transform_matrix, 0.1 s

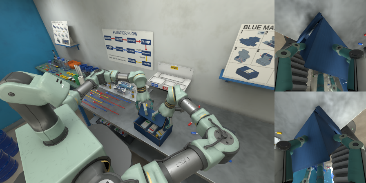R 501 -56 165, -9 25 -97, -96 -27 2, 77, tips 0 -46 146, 43 24 147, -39 22 146. L 499 72 167, -8 -25 -96, 97 -23 -2, 79, tips 0 46 147, 45 -27 147, -39 -21 147. Base. Camera 58 -346 784, 54 60 -59, 70 -71 -8
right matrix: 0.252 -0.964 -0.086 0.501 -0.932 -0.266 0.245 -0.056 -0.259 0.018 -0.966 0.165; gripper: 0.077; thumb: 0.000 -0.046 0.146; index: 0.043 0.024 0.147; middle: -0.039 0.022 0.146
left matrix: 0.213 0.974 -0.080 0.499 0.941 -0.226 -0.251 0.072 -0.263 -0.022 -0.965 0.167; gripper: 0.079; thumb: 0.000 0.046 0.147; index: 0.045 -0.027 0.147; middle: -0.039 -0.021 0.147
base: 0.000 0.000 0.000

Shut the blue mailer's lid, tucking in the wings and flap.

right matrix: 0.273 -0.959 -0.078 0.493 -0.930 -0.283 0.233 -0.057 -0.246 0.009 -0.969 0.156; gripper: 0.078; index: 0.043 0.028 0.146
left matrix: 0.227 0.971 -0.070 0.491 0.940 -0.238 -0.244 0.072 -0.254 -0.010 -0.967 0.157; gripper: 0.063; index: 0.035 -0.023 0.146; middle: -0.038 -0.019 0.147
